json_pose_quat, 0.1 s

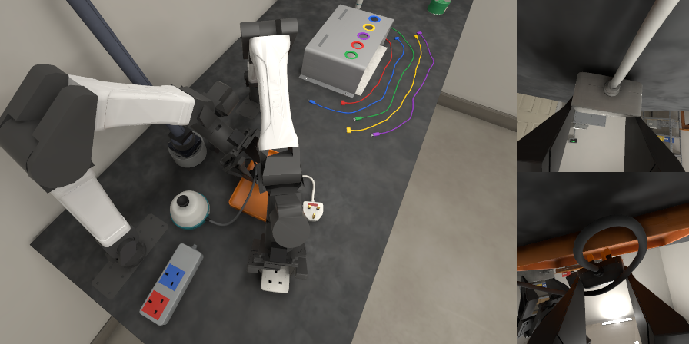R 215 24 849, 86 4 -51, -3 100 2, 50. L 380 -155 830, 31 -65 -69, 91 41 2, 59. Camera 394 -227 1413, -27 40 -88, 86 52 -3
{"right": {"position": [0.215, 0.024, 0.849], "rotation": [0.495, -0.008, 0.869, 0.017], "gripper": 0.050}, "left": {"position": [0.380, -0.155, 0.830], "rotation": [0.333, 0.502, 0.770, -0.207], "gripper": 0.059}}

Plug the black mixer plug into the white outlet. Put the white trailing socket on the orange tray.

{"right": {"position": [0.212, 0.023, 0.886], "rotation": [0.492, -0.013, 0.870, 0.035], "gripper": 0.040}, "left": {"position": [0.371, -0.143, 0.865], "rotation": [0.337, 0.539, 0.739, -0.222], "gripper": 0.055}}
